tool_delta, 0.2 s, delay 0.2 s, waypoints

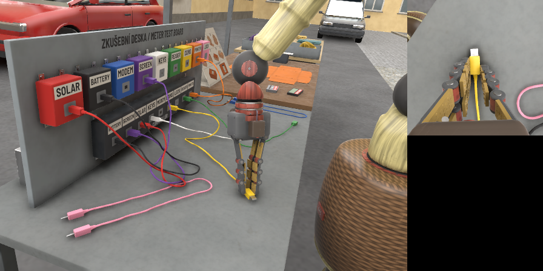R 141 411 673, 9 97 -21, -94 1 -35, 16. Base. Camera 435, 3 39 92, 100 -8 0

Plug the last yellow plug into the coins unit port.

R496493484500500500496 B501500500
